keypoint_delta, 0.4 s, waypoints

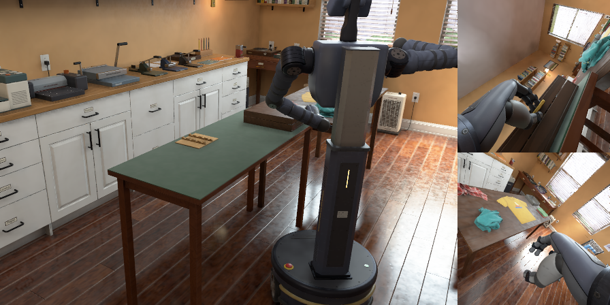R 888 407 2294, 2 98 18, 11 -18 98, 39, tips 15 20 124, 24 74 126, 7 74 125, -10 40 66, -21 39 59. L 465 659 2298, -44 45 78, -16 81 -56, 9, tips 17 -32 125, 24 -59 126, 7 -53 125, -10 -43 56, -22 -41 51. Base. Camera 1510, 1 37 93, 100 -3 0

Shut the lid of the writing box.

R500500500500500505499501496t500500500i500500500m500500500r500500500l500500499 L499503501502493505499508495t495483495i499507498m500501500r500501500l500500500 B500500500
